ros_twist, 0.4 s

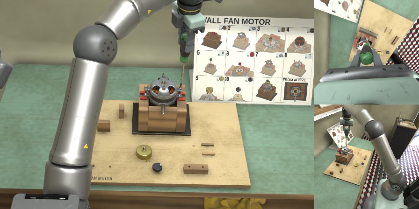R 566 -293 328, 5 0 -100, -90 -44 -5, 32. Base. Camera -701 -164 1191, 76 -3 -65, -1 -100 4

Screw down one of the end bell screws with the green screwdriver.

twist: {linear: {x: 0.001, y: 0.001, z: -0.002}, angular: {x: -0.12, y: 0.01, z: 2.10}}
gripper: {position: 0.022}
cmd_vel: {linear: {x: 0.000, y: 0.000}, angular: {z: 0.000}}
